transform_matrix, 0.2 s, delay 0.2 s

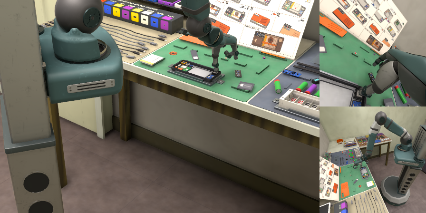R 567 231 41, 18 11 -98, 92 34 21, 51, tips 15 2 125, 15 92 125, 7 43 74. Base. Camera -100 -1131 767, 26 82 -51, 95 -30 0
matrix: -0.357 0.916 0.183 0.567 0.933 0.343 0.107 0.231 0.036 0.209 -0.977 0.041; gripper: 0.051; thumb: 0.015 0.002 0.125; index: 0.015 0.092 0.125; middle: 0.007 0.043 0.074
base: 0.000 0.000 0.000

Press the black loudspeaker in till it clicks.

matrix: -0.357 0.916 0.182 0.567 0.933 0.343 0.107 0.231 0.035 0.208 -0.977 0.026
